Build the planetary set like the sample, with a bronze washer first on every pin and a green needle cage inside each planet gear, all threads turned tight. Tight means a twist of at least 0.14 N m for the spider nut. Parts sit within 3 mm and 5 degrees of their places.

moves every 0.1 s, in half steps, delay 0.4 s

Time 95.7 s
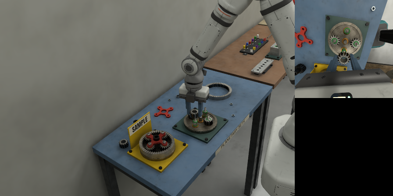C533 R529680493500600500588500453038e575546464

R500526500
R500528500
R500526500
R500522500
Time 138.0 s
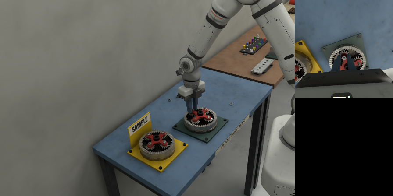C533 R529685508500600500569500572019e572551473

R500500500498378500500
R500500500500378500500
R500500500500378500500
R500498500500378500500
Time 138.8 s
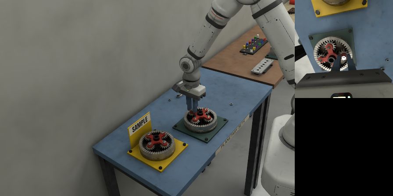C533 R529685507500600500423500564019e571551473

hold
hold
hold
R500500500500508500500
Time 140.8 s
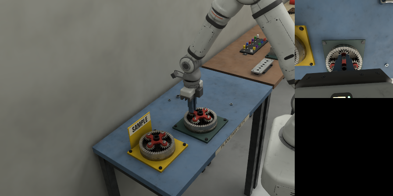C533 R529685507500600500569500573012e572551473

R500498502500622500500
R500498502500622500500
R500498502502622500500
R500498502502622500500
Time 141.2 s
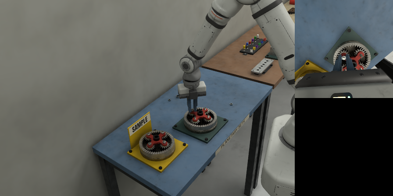C533 R529685507500600500600500494012e571551473

R500498500502622500500
R502498500502622498500
R502498500502622498500
R502498500500616500510
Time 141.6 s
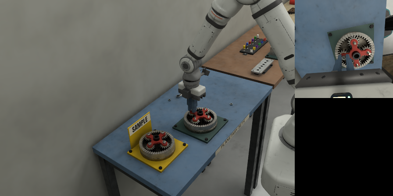C533 R528685507500600500560500420012e571551474

R502498500500574500507
R502498500500530500500
R500498500
R500500500500492500500
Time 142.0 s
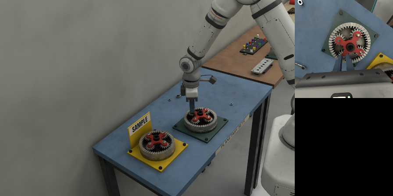C533 R528685508500600500468500405012e571551474

R500500500500450500500
R500500500500406500500
R500500500500384500500
R500500500500378500500
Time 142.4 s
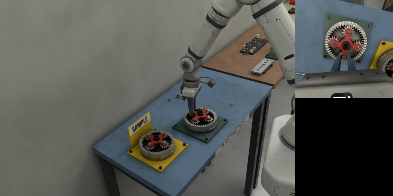C533 R529685508500600500458500409019e572551474

R500500500500378500500
R500500500498378500500
R500498500498378500500
R500498500498378500500
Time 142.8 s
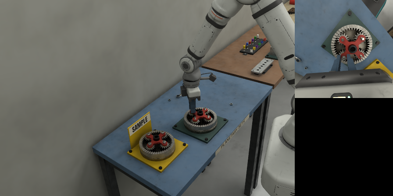C533 R529685508500600500520500402019e571551473

R500500500500378500500
R500500500500378502500
R502500500498378500500
R502498500498378500500
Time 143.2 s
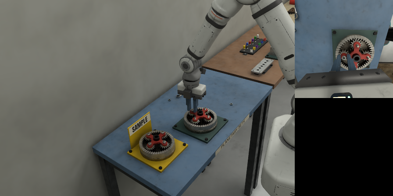C533 R529685508500600500588500452019e571551474

R500500500500378500500
R500500500500378500500
R500500500500378500500
R500500500498378500500
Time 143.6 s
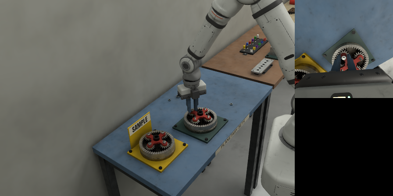C533 R529685508500600500593500536019e572551473

R500500500498378500500
R500500500498378500500
R500498500500378500500
R500498500500378502500
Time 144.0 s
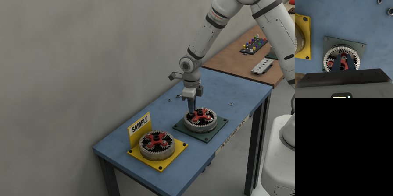C533 R529685508500600500521500598019e571551473

R500500500500378502500
R502500500498378500500
R500500500500376500500
R500500500500384500488
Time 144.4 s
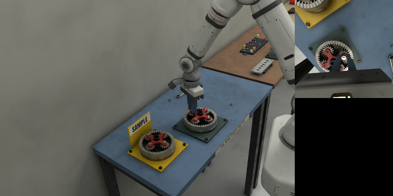C533 R529685508500600500448500585019e571551474

R500500500500426500500
hold
R500500500500496500500
hold
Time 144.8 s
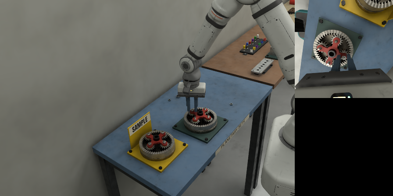C533 R529685508500600500401500515019e571551473

hold
hold
hold
R500498500500548500500
R500498500500596500500
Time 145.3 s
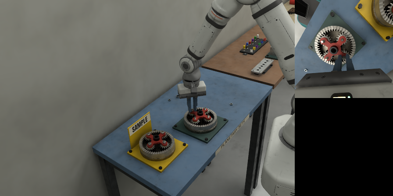C533 R529685508500600500400500493012e571551473

R500498500500620500500
R500498500502622500500
R500498500502622500500
R500498500500622500500
R500498500500622500500
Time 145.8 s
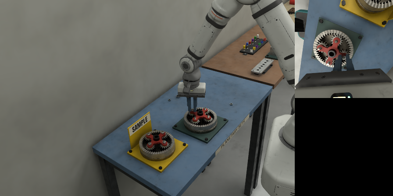C533 R529685508500600500406500535012e571551473

R500498500500622500500
R500498500500622500500
R500498500502622498500
R500498500502622498500
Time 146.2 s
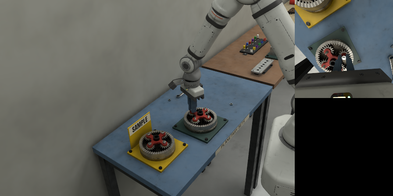C533 R529685508500600500467500594012e572551473

R500498500502622500500
R500498500500624500500
R500498500500622500500
R500498500502622500500
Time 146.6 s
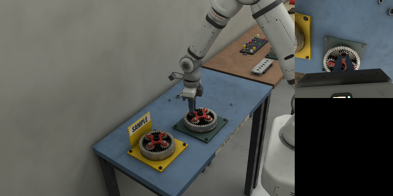C533 R529685507500600500551500586012e571551473

R500498500502622500500
R500498500502622500500
R500498500500622500500
R500498500500622500500
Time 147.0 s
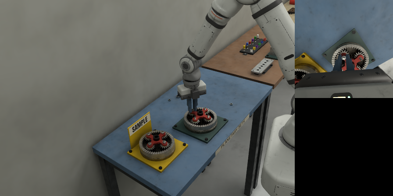C533 R529685507500600500599500516012e571551474

R500498500500622500500
R500498500502622498500
R502498500502622498500
R502498500500622500500
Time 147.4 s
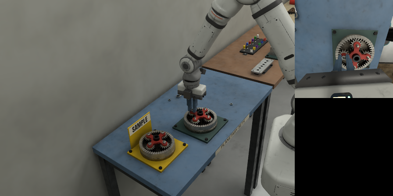C533 R529685507500600500576500435012e571551473

R502498500500616500510
R502498500500574500507
R500498500500530500500
hold
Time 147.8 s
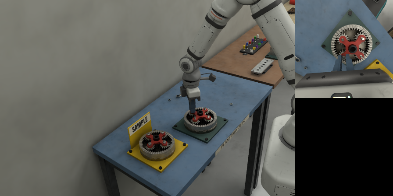C533 R528685507500600500499500400012e571551473

R500500500500492500500
R500500500500452500500
R500500500500410500500
R500498500500388500500
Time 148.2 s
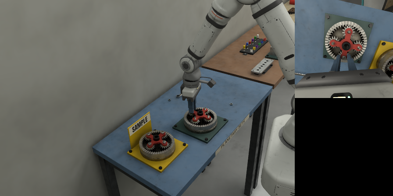C533 R529685508500600500456500410019e572551474

R500498500500384500500
R502500500500382500500
R500500500498382500500
R500500500498382500500
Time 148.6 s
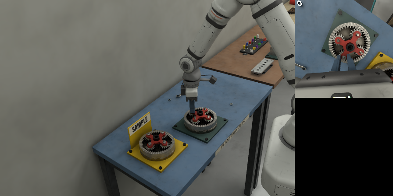C533 R529685508500600500507500400019e571551473

R500500500498384500500
R502500500500384500500
R500500500500382502500
R500498500498382502500
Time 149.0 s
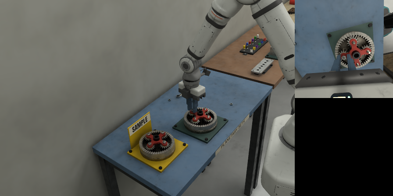C533 R529685508500600500579500439019e571551473

R500498500498384500500
R500500500500384500500
R500500500500382500500
R500500500500382500500
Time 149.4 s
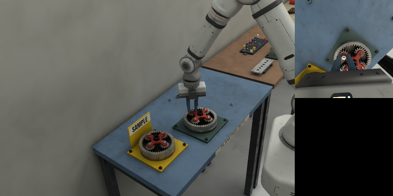C533 R529685508500600500600500507019e571551473

R500500500500382500500
R500500500500382500500
R502500500498384500500
R502498500498384500500
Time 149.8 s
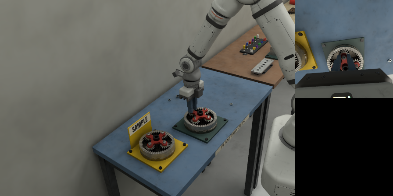C533 R529685508500600500561500579019e572551473

R500500500500390500488
R500500500500428500500
R500500500500472500500
hold
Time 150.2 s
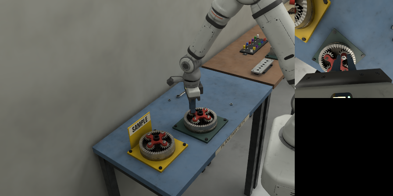C533 R529685508500600500483500599019e571551473

R500500500500508500500
R500500500500548500500
R500500500500592500500
R500500500502616500500
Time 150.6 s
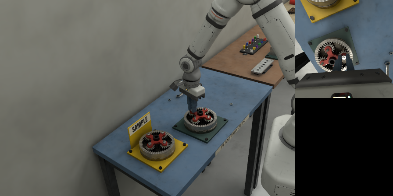C533 R529685508500600500444500583012e571551473

R500500500502620500500
R500500500500620500500
R500500500500620500500
R500498500500620500500
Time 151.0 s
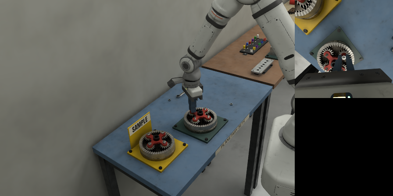C533 R529685508500600500484500599012e571551474

R500498500500620500500
R500498500502620500500
R500498500502620498500
R500498500500620498500
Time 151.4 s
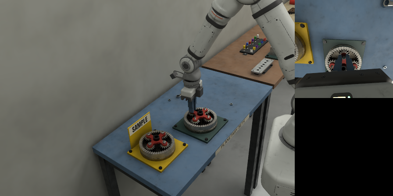C533 R529685507500600500564500577012e572551473

R500498500500620500500
R500498500502620500500
R500498500502620500500
R500498500502620500500
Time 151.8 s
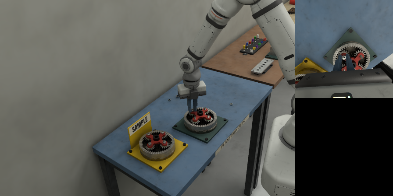C533 R529685507500600500600500502012e571551473

R500498500500616500500
R500498500500592500500
R502498500500562500500
R502498500500532500500
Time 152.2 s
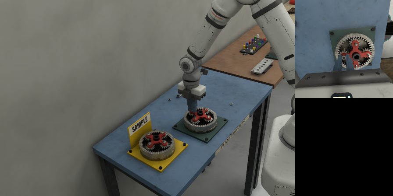C533 R529685507500600500567500426012e571551473

hold
hold
hold
hold
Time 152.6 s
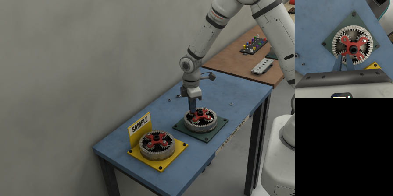C533 R529685507500600500517500401013e571551473

hold
R502496500
hold
hold
R502496500500502500510
R502496500500502500506
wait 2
R500488500
R500466500
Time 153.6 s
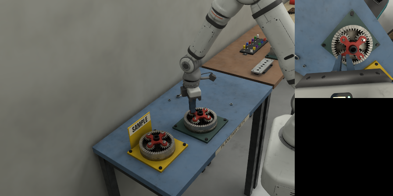C533 R529685507500600500515500401013e572551473

R509452505500492500500
R524454512500478500500
R538472522500458500506
R551494528500438500500
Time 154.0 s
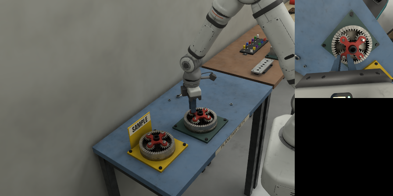C533 R529684507500600500514500401019e572550473

R560514533500424500500
R567524535500420500500
R569528535500420500500
R569530535500420500500
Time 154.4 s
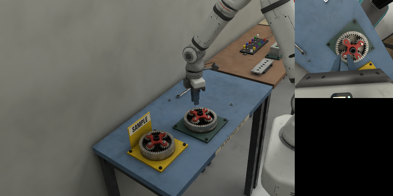C533 R533675510500600500529500404019e579546470

R569530537500418500500
R569530537500418498500
R569528537500418500500
R567528537500420500500
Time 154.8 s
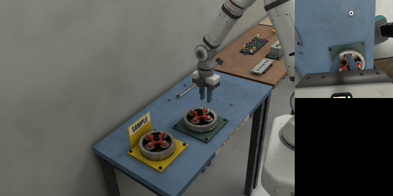C533 R546680517500600500575500434025e584546475

R569528537500420500500
R569528537502418500500
R560528531500428500500
R544528523500446500500
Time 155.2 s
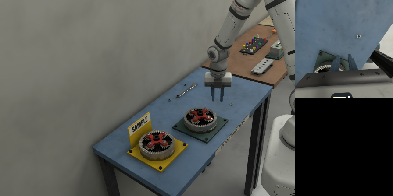C533 R563687525499600500600500493025e589549485

R527522514500466500500
R511510506
hold
R500500500
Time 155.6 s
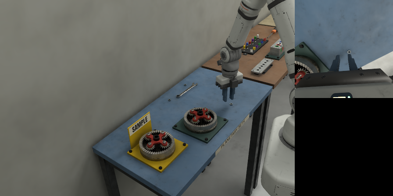C533 R575692532500600500592500540025e593551491

hold
hold
hold
R498500500
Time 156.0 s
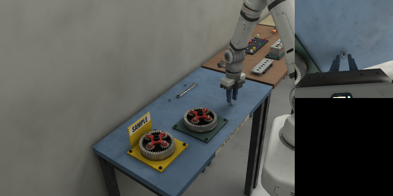C533 R578695534500600500585501553025e594553494

hold
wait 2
R500512500500498500500
R500526500
R500528500500498500500
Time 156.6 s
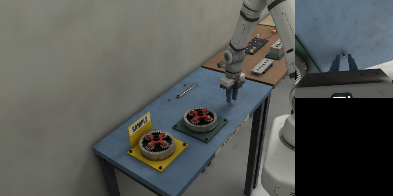C533 R578695534500600500585500553025e594553494

R500518500500498500482
R500508500
hold
hold
hold
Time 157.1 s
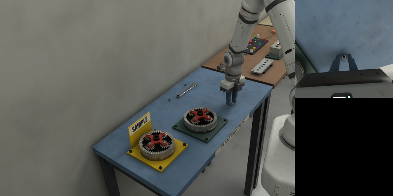C533 R578699534500600500584500554025e593556498

hold
R500496498
R495480495500494500500
R490462489500484500500
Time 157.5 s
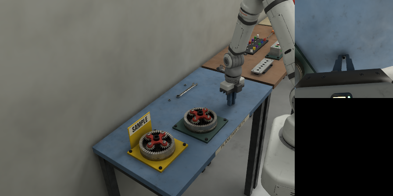C533 R578700534500600500584500555012e592557498

R474456478500458500500
R460462464500432500500
R450468456500418500500
R447470452500416500500
R448470454500416500500
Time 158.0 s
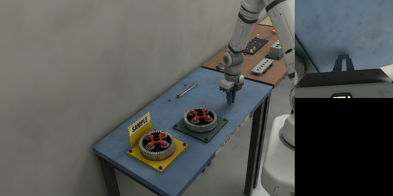C533 R577696533500600500581500559012e593554495

R450470454498416500500
R450470454498416502500
R450470454498416502500
R448470454500414500500
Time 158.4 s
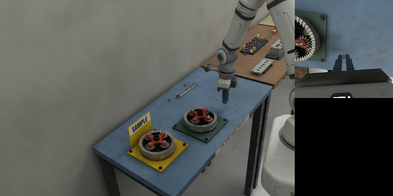C533 R566688523501600500533499595012e589548482

R448470454500414500500
R448470454498416500500
R448470454498416500500
R448470454498416502500
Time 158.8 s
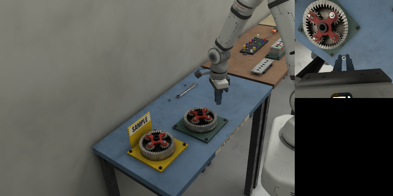C533 R557683515500600500480500598012e587545475

R450470454498416502500
R452476455498414500500
R455484459500416500500
R460496466500426500500
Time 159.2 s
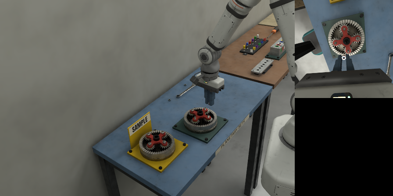C533 R546676505501600500427500569012e585543467

R469510473498440500500
R479528481498464500500
R484538489
R493540493
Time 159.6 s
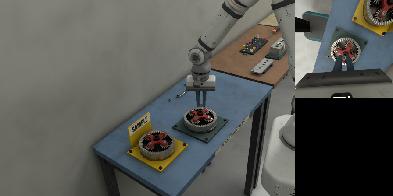C533 R535672496501600500401500514012e584541461

R497536496
R500522498500500502500
R500508500
hold
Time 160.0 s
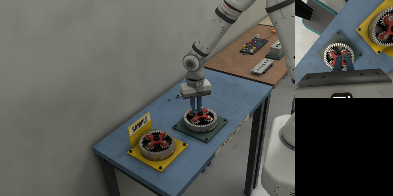C533 R530676492501600500401501486012e578544462

hold
R501500504
R499502506
R499502508
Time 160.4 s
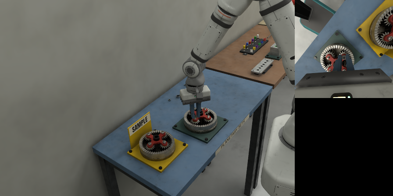C533 R530681491500600500401500486012e575546463

R499502508
R499506506
R500510502
R500514500
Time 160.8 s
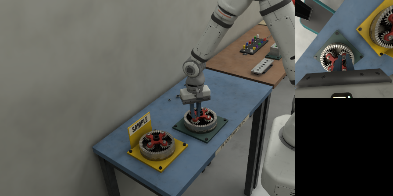C533 R530681492500600500401500486012e575546464

R500514500500508500500
R500508500500548500500
R500504500500592500500
R500504500500616498500
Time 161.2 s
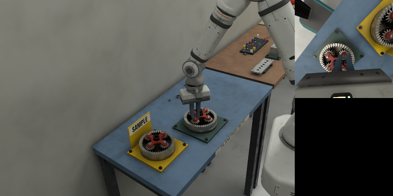C533 R530683493500600500401500486012e574547465

R502504500500622498500
R502504500502622498500
R502504500502624498500
R502504500500624500500
